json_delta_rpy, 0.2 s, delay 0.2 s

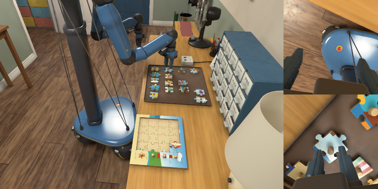R 467 -53 45, 0 0 -100, 68 -74 0, 28. L 290 250 53, 0 0 -100, 0 -100 0, 94. Base. Camera 131 -1174 750, 10 76 -64, 99 -13 0

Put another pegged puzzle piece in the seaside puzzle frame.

{"right": {"position": {"x": 0.1, "y": 0.1, "z": -7.6}}}
